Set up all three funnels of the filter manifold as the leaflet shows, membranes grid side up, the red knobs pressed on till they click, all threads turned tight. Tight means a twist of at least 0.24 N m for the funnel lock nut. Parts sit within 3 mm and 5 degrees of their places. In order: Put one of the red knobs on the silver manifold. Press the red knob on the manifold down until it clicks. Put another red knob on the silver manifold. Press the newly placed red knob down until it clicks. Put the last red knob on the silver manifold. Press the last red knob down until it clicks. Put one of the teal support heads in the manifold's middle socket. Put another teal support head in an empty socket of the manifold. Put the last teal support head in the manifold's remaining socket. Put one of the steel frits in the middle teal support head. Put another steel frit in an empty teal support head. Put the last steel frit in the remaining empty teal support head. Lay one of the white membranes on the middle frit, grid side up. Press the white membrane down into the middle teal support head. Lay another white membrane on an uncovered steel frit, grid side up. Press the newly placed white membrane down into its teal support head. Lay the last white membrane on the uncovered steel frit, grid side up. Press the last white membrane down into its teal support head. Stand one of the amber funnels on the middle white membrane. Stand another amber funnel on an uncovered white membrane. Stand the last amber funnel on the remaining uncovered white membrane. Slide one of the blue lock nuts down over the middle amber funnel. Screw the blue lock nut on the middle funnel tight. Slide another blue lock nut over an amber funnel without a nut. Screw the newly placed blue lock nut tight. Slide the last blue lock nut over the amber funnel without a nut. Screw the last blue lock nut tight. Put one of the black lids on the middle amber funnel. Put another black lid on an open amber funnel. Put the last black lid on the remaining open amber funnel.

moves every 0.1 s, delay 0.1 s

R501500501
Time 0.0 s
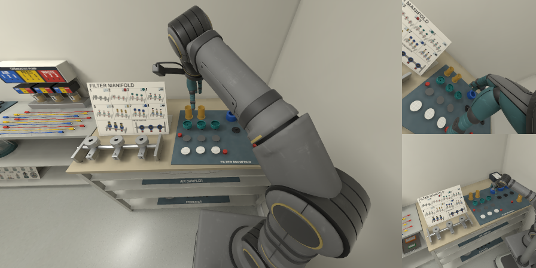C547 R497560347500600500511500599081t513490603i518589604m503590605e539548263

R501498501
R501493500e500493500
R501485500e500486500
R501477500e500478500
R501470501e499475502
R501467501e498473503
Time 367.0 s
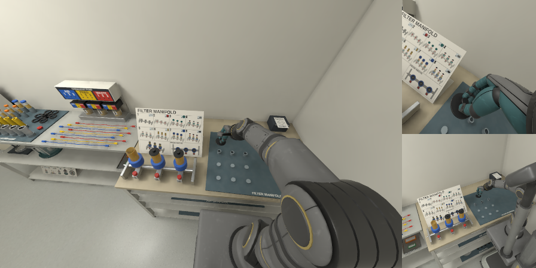C547 R521624357471596501504500600011t513528605i518551606m504550605e541548258

R428496497500491501500
R428496498500491501500
R428497498500492501500
R428497498500492501500
R428496498500492501500
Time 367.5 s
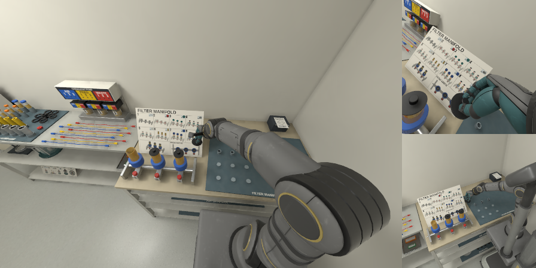C547 R491622355471596497492500600010t513528604i517551605m504550605e543548266

R429496498500491501500
R429496498501491500500
R429497498501491500500
R429497497501492500500
R429497497500492501500
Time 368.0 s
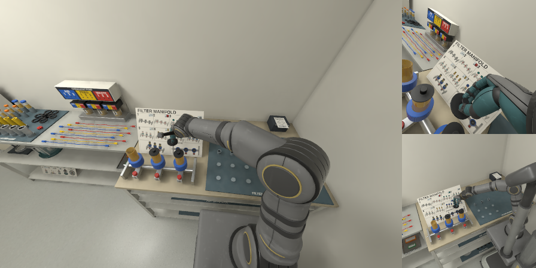C547 R462621354471596494479500598010t513528604i517551605m504550605e538553281

R429497497500492501500e470524535
R429497497500491501500
R429498497500491501500
R429499497501491501500
R431503497501491500500
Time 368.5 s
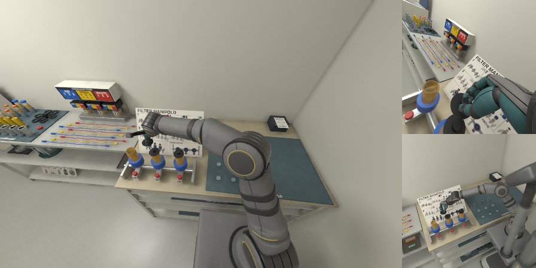C547 R429620352472595489466500594010t513528604i517551605m504550605e524565294

R435508498501492500500
R450515498500494501500
R468519499500496501500
R485515499
R495508500t501505499
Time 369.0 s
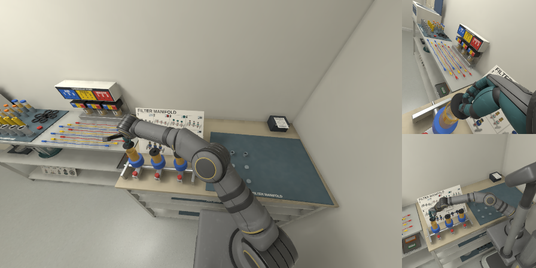C547 R413626351473596488459501591010t513528604i517551605m504550605e508579297

R499503500i500496499
hold
Rm499500500
hold
hold
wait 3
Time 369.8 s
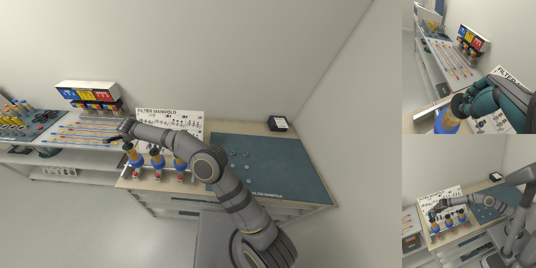C547 R412627351473595488459500591011t513528604i518552605m503550605e508580297

hold
R501498500
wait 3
R501506499503500497500
R500513498505500495500
R500517498505500495500
R500517499
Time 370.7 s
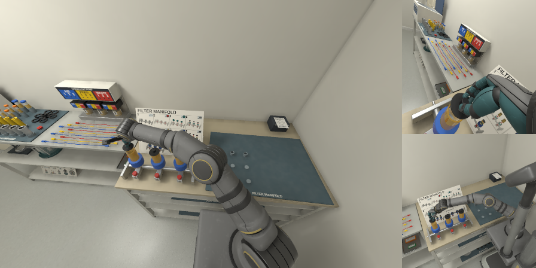C547 R412630351477597491459498591011t513528604i518552605m503550605e507580297

R501514500
R502512500
R501508500
R501504500
hold
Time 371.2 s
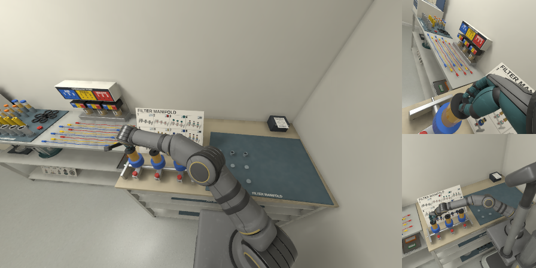C547 R412634351477597493459498591011t513528604i518552605m503550605e506581297

hold
Rt500502500i500498500
R501499500t499500500i500499500
Rt500499500i500501500m500501500
R501497500t500498500i500502500m500502500
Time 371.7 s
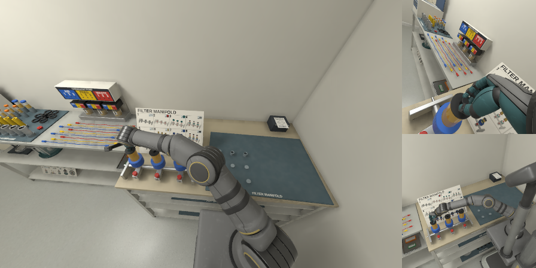C547 R412634351477597493459498591012t512527605i518552606m503550605e506581297

R503487499t500498500i500503500m500503500
R506475497t500497500i500503500m500504500
R516467490t500492500i500508500m500509500
R528465481t500487500i500512500m500513500e530463491
R538467474t500485500i500514500m500515500
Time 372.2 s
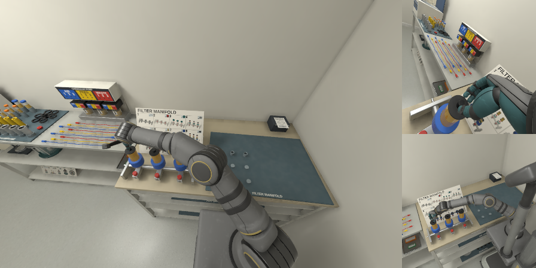C547 R415627349477597493459498591025t512521605i518559606m503558605e511574295

R544469469
R544472468
R543475470
R536480475
R527485482
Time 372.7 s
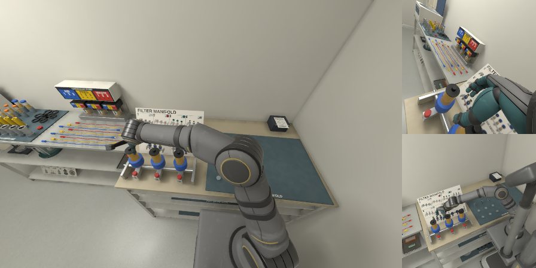C547 R431615337477597493460497591050t512508605i518570606m503570605e527557284

R517491489
hold
hold
hold
hold
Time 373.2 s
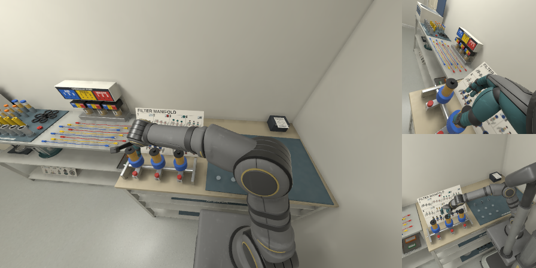C547 R436612333477597493459498591050t512508605i518571606m503571605e530554280

hold
hold
hold
hold
hold
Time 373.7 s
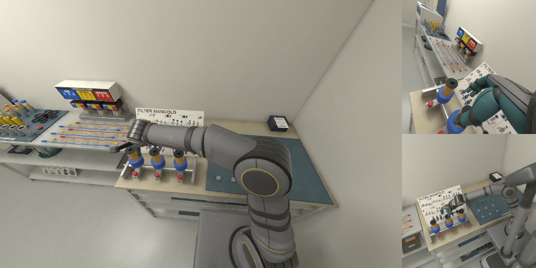C547 R436612333477597492459498591050t512508605i518571606m503571605e530554281

hold
hold
hold
hold
hold
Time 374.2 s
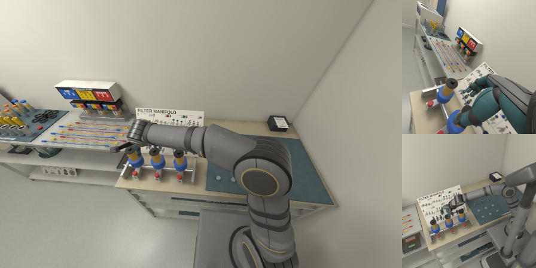C547 R436612333477597492459498591050t512508605i518571606m503571605e530554281

done
